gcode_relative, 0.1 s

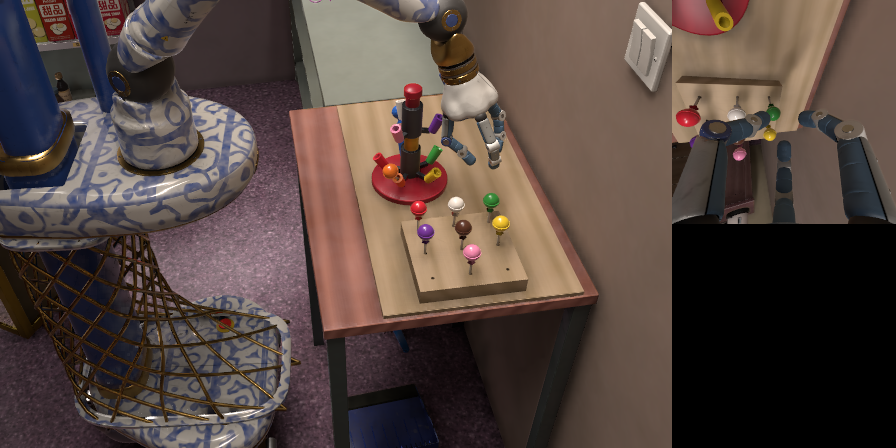R 634 -122 165, 33 -16 -93, 90 -24 36, 38, tips 0 -27 147, 24 14 147, -23 14 147. Base. Camera 390 -1074 916, -1 73 -69, 100 -2 -4

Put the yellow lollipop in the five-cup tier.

G91 G1 X0.3 Y-20.0 Z-6.9 A1.1 B-0.4 C-1.7 S38.3
